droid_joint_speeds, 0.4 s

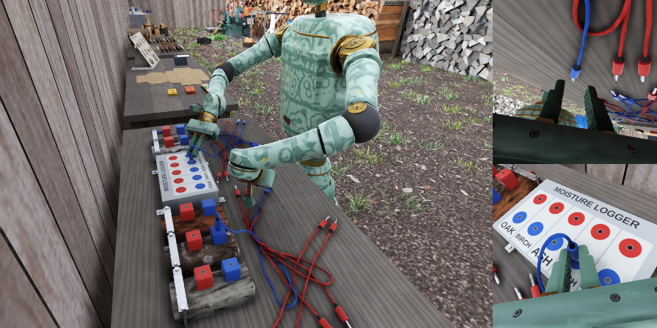R joints 68 16 -89 85 41 -43 55, 557 81 94, 55 57 -60, 73 -68 2, 13. L joints 67 57 -85 81 150 -105 95, 374 298 59, -48 -48 -74, 71 -70 0, 28. Torso joints 382. Base. Camera 674 979 578, -29 -81 -51, -94 33 0

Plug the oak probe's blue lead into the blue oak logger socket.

[-0.10, -0.04, -0.01, -0.15, -0.11, 0.13, -0.06, 1.00, 0.00, -0.01, 0.00, -0.02, 0.01, -0.01, 0.00, 0.74, -0.001, 0.000, 0.000, 0.000]
